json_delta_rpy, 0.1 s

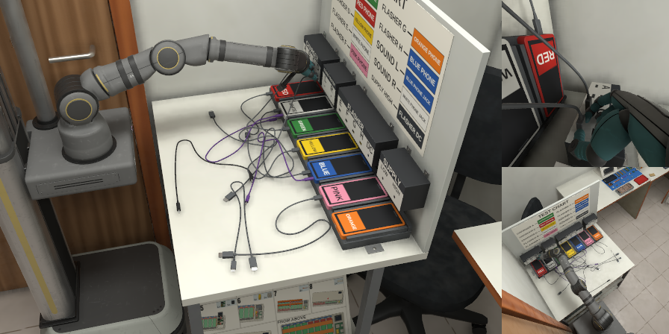R 749 95 927, 72 3 -70, 4 100 9, 7, tips 16 26 90, 17 52 92, 6 38 52. Base. Camera 253 -1234 1760, 16 74 -65, 97 -22 -1

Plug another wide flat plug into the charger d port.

{"arm": {"position": {"x": -4.7, "y": 0.1, "z": -1.0}, "grip": 0.13, "thumb": {"thumb_x": -0.2, "thumb_y": -2.4, "thumb_z": 0.1}, "index": {"index_x": -0.5, "index_y": 2.4, "index_z": 0.0}}}
